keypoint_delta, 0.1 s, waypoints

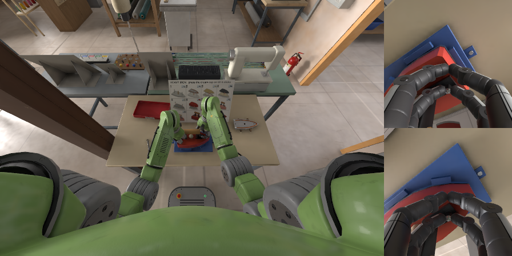R 72 723 372, -7 99 -9, 83 0 -56, 0, tips 18 -7 146, 18 7 145, -18 11 147, -18 -11 147. L -82 723 340, 6 99 10, -83 0 56, 0, tips 18 7 145, 18 -6 145, -18 -10 147, -18 11 146. Base. Head 0 60. Camera 812, 0 87 50, 100 0 0

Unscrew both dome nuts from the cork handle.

R500501500497500502505500498t500497500i500503500m500498499r500502499 L499501502500501497500500498t500502501i500499500m500505498r500495498 B500500500 E500499
